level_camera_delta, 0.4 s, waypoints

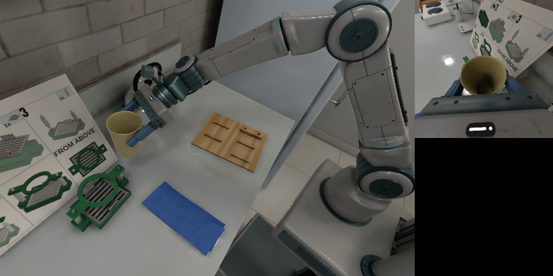R -141 446 407, -68 58 -46, -56 -1 83, 81. Camera 646, 12 73 67, 99 -16 0

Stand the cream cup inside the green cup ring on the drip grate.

R455505413501482501497
